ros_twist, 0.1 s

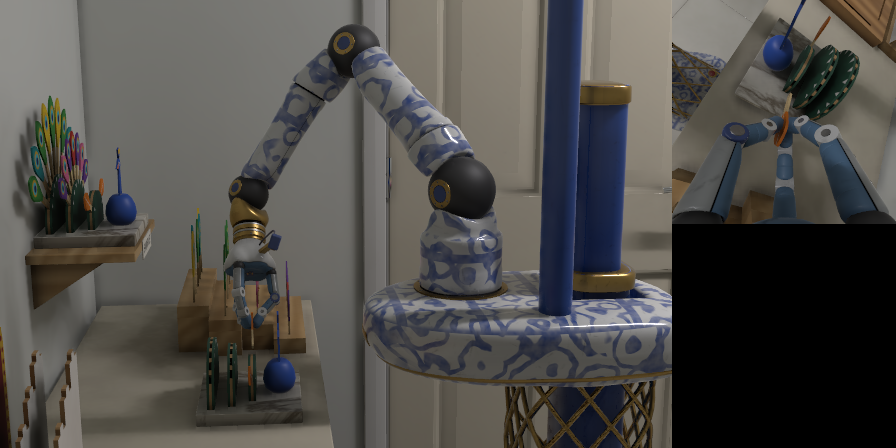R 420 -46 882, 0 62 -79, 100 1 1, 0, tips 0 -8 146, 5 4 146, -5 4 145. Base. Camera 385 1615 1394, -7 -98 -20, -100 7 -1

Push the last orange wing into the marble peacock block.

twist: {linear: {x: 0.001, y: 0.037, z: -0.016}, angular: {x: 0.04, y: -0.01, z: -0.03}}
gripper: {position: 0.045}
thumb: {thumb_x: 0.000, thumb_y: 0.000, thumb_z: 0.000}
index: {index_x: 0.000, index_y: 0.000, index_z: 0.000}
middle: {middle_x: 0.000, middle_y: 0.000, middle_z: 0.000}
cmd_vel: {linear: {x: 0.000, y: 0.000}, angular: {z: 0.00}}
